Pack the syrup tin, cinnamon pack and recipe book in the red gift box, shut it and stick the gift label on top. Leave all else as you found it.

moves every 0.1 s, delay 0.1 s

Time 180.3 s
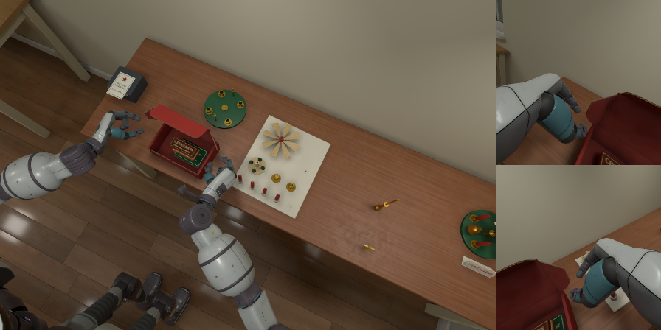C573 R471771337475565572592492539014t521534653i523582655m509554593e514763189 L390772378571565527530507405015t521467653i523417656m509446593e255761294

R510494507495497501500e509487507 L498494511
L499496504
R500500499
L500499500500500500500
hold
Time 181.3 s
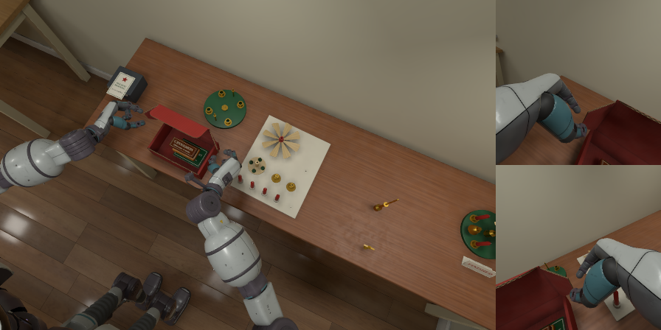C573 R472768343472569567591497542014t521534653i523582655m509554593e517758196 L394770383569569522527503404014t521466653i523417656m509446593e258757302

R492500519 L518500508
R493499515501501500500 L514499505500499499500
R495499508 L509499502
R498500502500501500500 L503500501500499500500
hold
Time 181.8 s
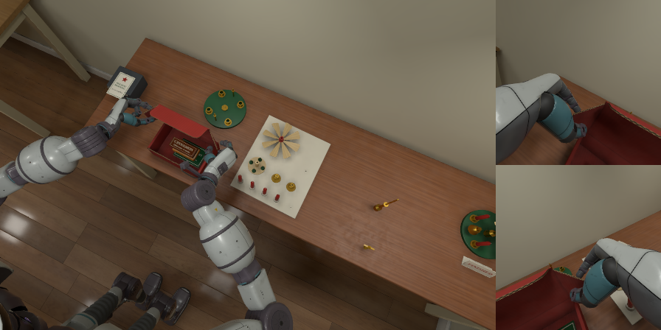C573 R469768351473569568591496541014t521534653i523582655m509554593e513762205 L402770386570568523528503404014t521466653i523417656m509446593e268762305

Rt500503500i500499500 Lt500498500i500504500
Rt500507500i500496500 Lt500495500i501507500
Lt500495500i501507500
Rt500506500i500496500 Lt500495500i501507500
Rt500505500i500496500 Lt500495500i501507500
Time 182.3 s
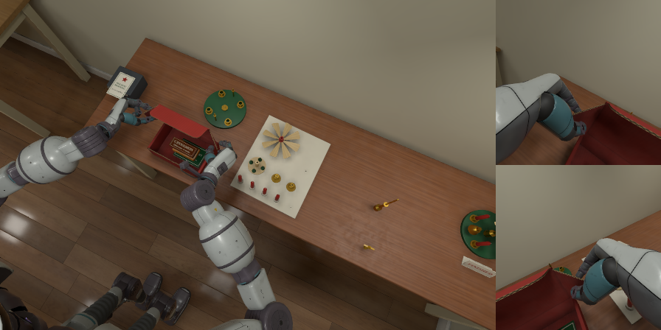C573 R469768351473569568591497540006t521540653i523579655m509554593e512762206 L401770386569568523529503404007t521462653i524424656m509446593e268762305

Rt500505500i500496500 Lt500495500i501507500
Rt500505500i501495500 Lt500495500i501508499
Rt500505500i501495500 Lt500495500
Rt500505500i501495500 Lt500495500
Rt500505500i500495500 Lt500499500i500501500
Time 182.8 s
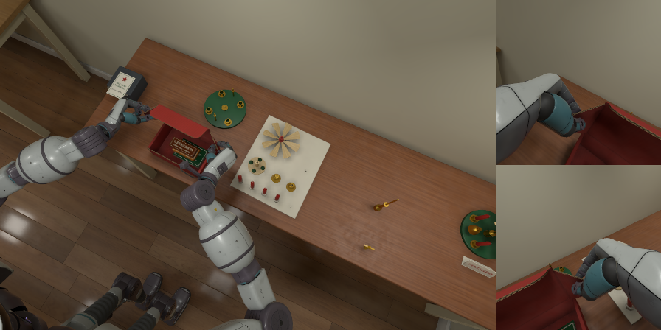C573 R469768351473569568591497540000t521547654i524572655m509554593e512762206 L401770386569568523529503404000t522455654i525433655m509446593e268762305

Ri500495500 Lt500495498i501506498m500500499
Rt500503499i500498499 Lt501491497i502512496m500501496
Rt500508497i501493497m500500497 Lt502487495i503515494
Rt501513495i502488495m500499496 Lm500500496
R499500500500501500500t501514495i502486495m500499496 L500500499t501487496i502514495m500500496
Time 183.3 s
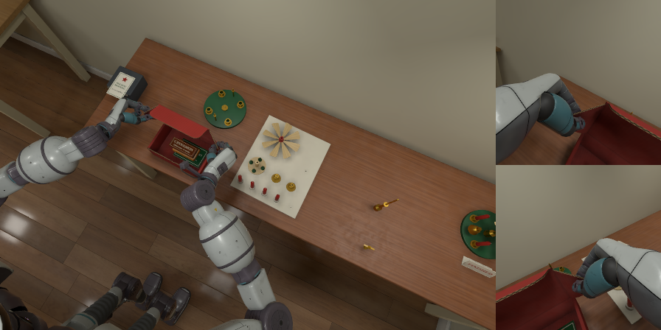C573 R469768351473569568592497540000t521551653i524570655m509554592e512762206 L401770387569568523529503404000t522453653i525435655m509447590e268763305

R497500499500506500500m500500496e495504508 L501500497500497500500t501487496m500500496
R493500499500511501500m500500496 L503500495500494500500m500500496
R488500499500514501500m500500496 L506500492499492500500m500500496
R484500500499515501500m500500496 L508500490499491500500e519513501
R482499502499514500500 L510500489499492500500m500500496e521512501
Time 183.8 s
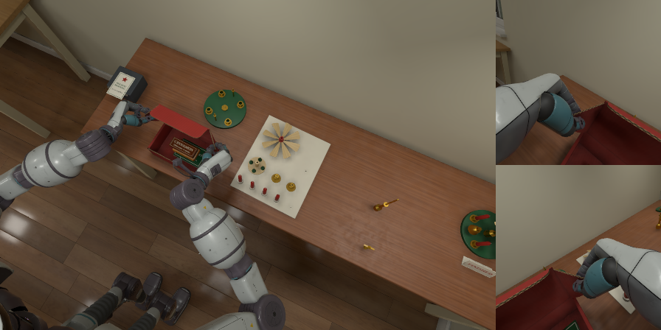C573 R466768350483568571597498525000t521551653i524569655m509554585e508766210 L403770384567568529537502407000t522453653i525435655m509446583e272766304

R481499504499512500500m500500496 L512499490499493500500
R482499507499509500500 L514499492499496501500
R484500508499505500500t501513495m500501497 L514500493499498501500m500498498
R488500508e490501516 L513500495
R491500508e495499511 L511500496
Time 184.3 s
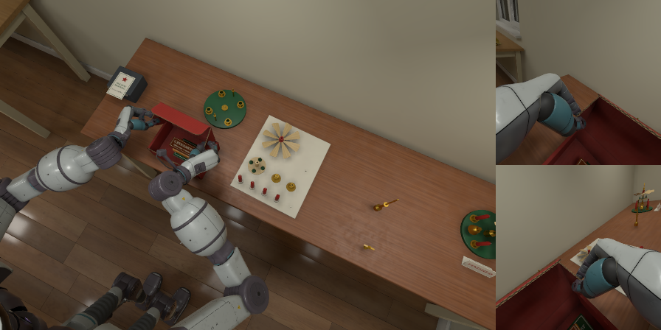C573 R459768352495569572600498509000t523551653i524571655m509554581e496773223 L407770381564569534546502411000t524454653i525433656m509446580e282772305

R494500506500499501500t498513495m500501499e497499507 L508501498499501500500t497487496i503518494
hold
hold
hold
R494502502501498500500 L506503497500502499500
R492503502502498499500 L506504494502502498500
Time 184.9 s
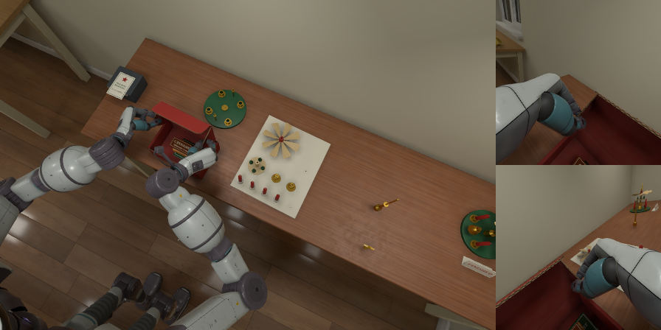C573 R458767353496569572600498507000t524550653i524573655m509556579e494773226 L409769380562570535548502412000t525454654i524431656m509444579e285773305

R491506499504498498500t496512495i503482494 L505506491504503497500
R491508496506498498500 L502508489505503496500t495487495i504520493
R490509493507497498500 L501510488506502495500e486505485
R490511492508497497500 L500512488506502495500
R490512492508497496500 L500513487507503495500
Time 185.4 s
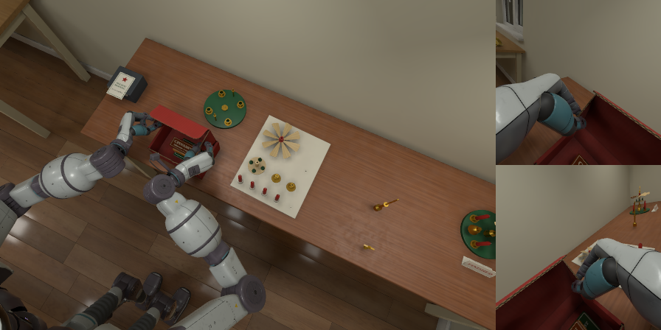C573 R456769352499565576600494506000t524550653i524574656m509556579e493775222 L409771378565565540548506412000t524454653i525429657m509444579e282775300

R490514491508497496500 L499515487508503495500t494488496
R491516491509497496500e502506480 L498516487509503494500
R492519490510498495500e502506479 L497519487509503494500
R494521490511498495500e501506477 L496521488510503494500
R496523490511497495500e501506476 L494523490511503494500
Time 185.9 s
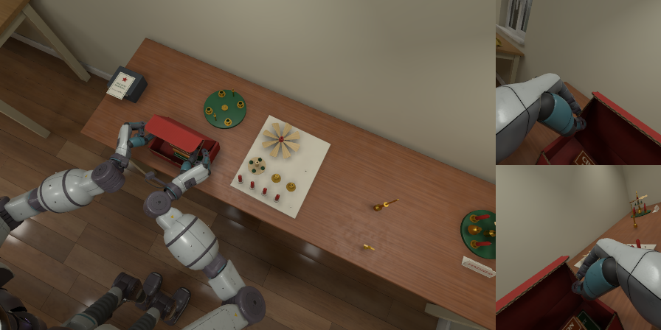C573 R452775346505551586598483505000t522549653i524574656m509556579e493779213 L405777372570551550549517415000t523455654i526430657m509444579e274780288

R497524490510497495500e501506478 L494524492510503494500
R498523492510498495500e500505481 L494524493510502494500e490508475
R498520495509498495500e498503486 L496522495509502495500t499487496
R498518497507498496500e498503490 L497520497507502496500
R498513499504499497500e499502494 L498514498504502498500
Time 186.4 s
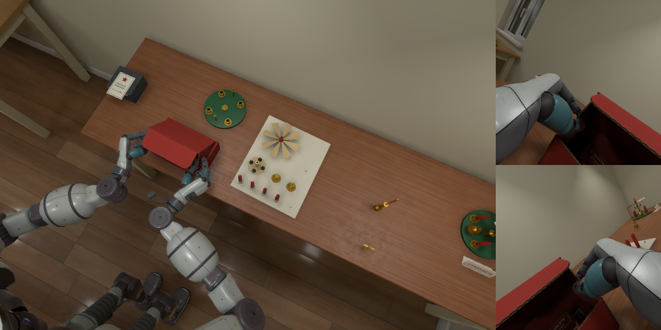C573 R452784340508532594596473501000t520549653i524572655m509556579e492782202 L402786368575532557550528418000t520455654i526431656m509444579e269784274

R499508500501499499500 Lt500485495i501520493
R500500502498499501500 L500500502498501501500
R500496502496498502500 L500497502496501502500
R500496502 L500496502
R500498502498499501500
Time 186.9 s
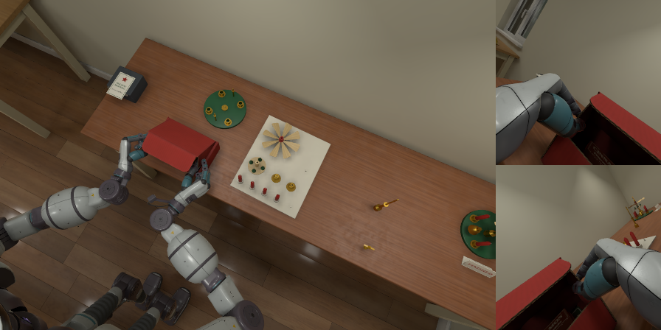C573 R451786340508530595596472501000t520548653i524572655m509556579e492783201 L401788368576530558551528419000t520456654i525433656m509444579e269785272

L500500500499501501500
R500500501499499500500
hold
Rt500511497i502487496 Lt500488496i502514495
Rt500504499i501496499 Lt500496499i501505499
Rt500500499i500501500 Lt500501500i500499500
Rt500500499
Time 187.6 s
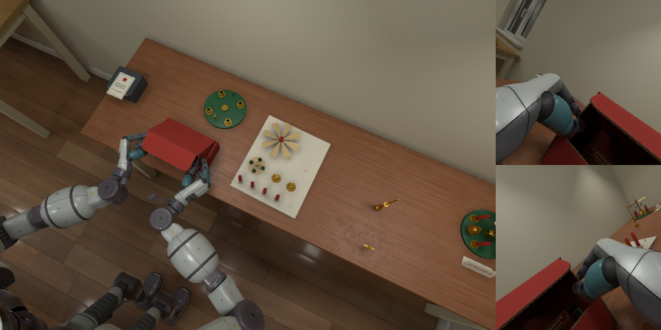C573 R452785340508532595596472501000t521548653i524572655m509556579e492783202 L401788368576531557550528418000t520457654i524432656m509444579e269785273

Rt500499500i500501500 Li500499500
Lt500500499i500498500
Rt500497500i500502499 Lt500502500i499492501
Rt500493500i499506499m500499503 Lt500505499i499491498m500501504
Rt500493500i499507499m500498505 Lt500507499i497482498m500500507
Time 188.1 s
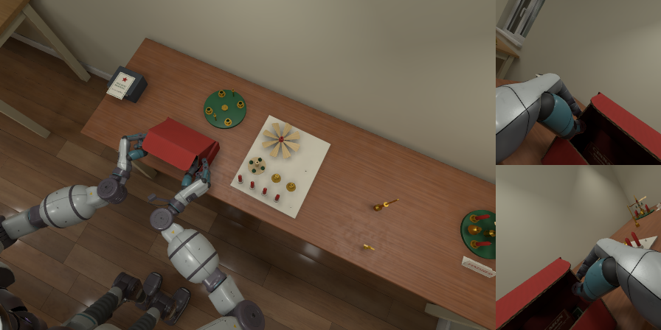C573 R451786340507532595596472502000t521546653i524574656m509556579e493782201 L401788368576532557550528418001t521460654i525432656m509444579e269785273

Ri499504500m500499509 Lt501504500i498481497m500500507
Rm500500508 Lt501500500i499492499m500500505
Rt501499500i500498500 Lt500497500i500504500
Rm500500503 Lt500497500i501509501m500500503
Ri500498500m500500503 Lt500498500
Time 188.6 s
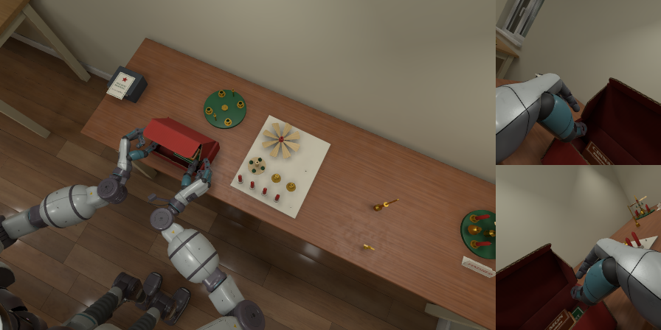C573 R451786340507532595596472502008t521539653i523580655m509554589e493782201 L401788368576532557550528418013t521464653i523416654m509445587e269784273

Ri500498500 Lm500500503
Ri500498500m500500502 Lm500500503
R499500498t500497500i500501500 L498500499t500502500i500498500
R498498488t500494500i500504500 L491498492t500505500i499495500m500500502
R498495476i499505500e507497484 L481495486m500501502
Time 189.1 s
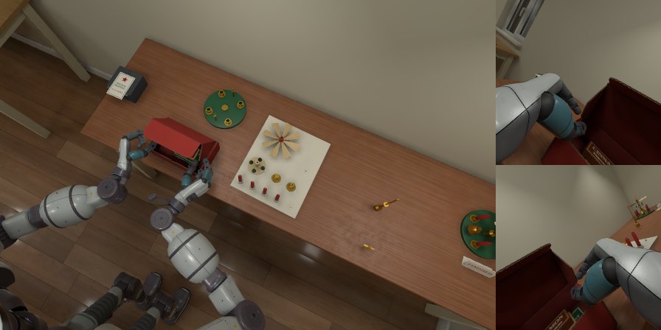C573 R451786340507532595596472502008t521538653i523579655m509554592e493782201 L401788368576532557550528418009t521462653i523421655m509445591e268784273

R506492468i499503500e515492476 L470492488
R516491468e520487472 L464490495
R522492475e521485474 L466488503500501501500t500504500i499497500
R523491485500499500500t500499500i500501500e520483480 L472482509499503502500t500507500i499493500
R519490496496495500500t500495500i499504500e524478486 L483475511496508505500t500507500i499493500
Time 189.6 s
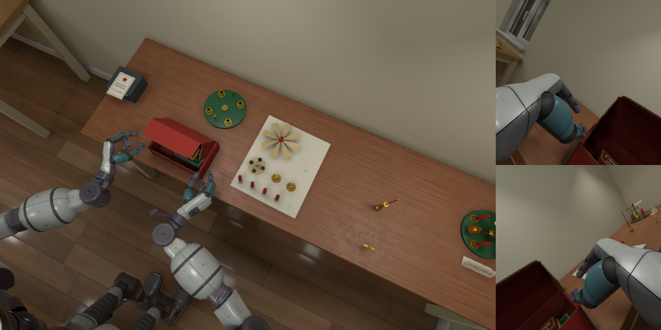C573 R456782326507532594596472503015t521533653i523583655m509554593e500778189 L387783364576532556549528417016t521468653i523416655m509446593e253775270

R514489503493490500500t500492500i499508500e528472490 L495469509494513507500
R511489507490486500500t500490500i499510499e531467493 L503464506493515509500
R509489509489485500500t500489500i499511499e531464496 L506463505493515510500
R508487513489484501500t500491500i499508500e530461499 L508462504493516510500
R507487515488484501500e529460502 L509464504492516510500
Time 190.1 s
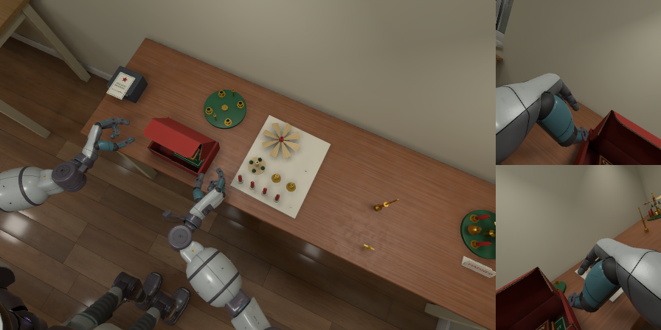C573 R463777327490544589594474523031t521523653i522594654m509554593e514763185 L384768368581546536528524407026t521474653i522409655m509446593e239748288

R507488515488483501500i500502500 L511468504492515510500e496457528
R507489515488483501500 L515471503492515510500e504476523
R507490515488484501500 L522475501492516509500e514491523
R507492515489484500500 L528477500493516509500e523501526
R506495515489483500500 L536484498493516509500e532506531
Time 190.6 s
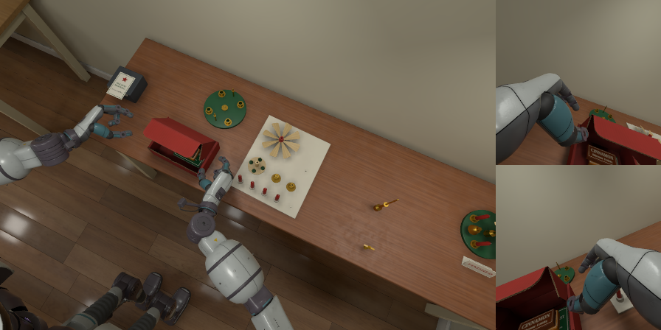C573 R465772334466560573584483552039t521517653i521599654m509554593e527744187 L391752368577563507499513401027t521474653i522409655m509446593e239730303

R506498516489483501500 L542490495493516509500
R507502518492482501500 L547494494493515509500
R508508519495481500500 L548496492493515510500
R508515520496481500500 L549498491493515510500
R508518520497481500500 L547498491493515509500
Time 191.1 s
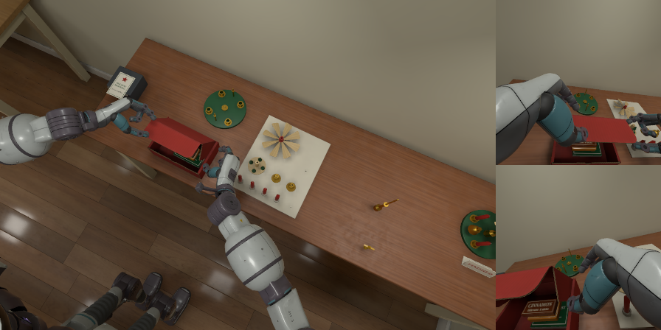C573 R467773342447569549563493577039t521517653i521599654m509554593e533729193 L412748364564574478471497404027t521474653i522409655m509446593e261734320

R507520518498483501500 L540502490494512507500
R505519516498485501500 L534503489496509505500
R503517513498487500500e504465531 L528505488497506504500
R503512510499490499500 L520504489499503502500e521501509
R504509508499493499500 L513504491500501501500
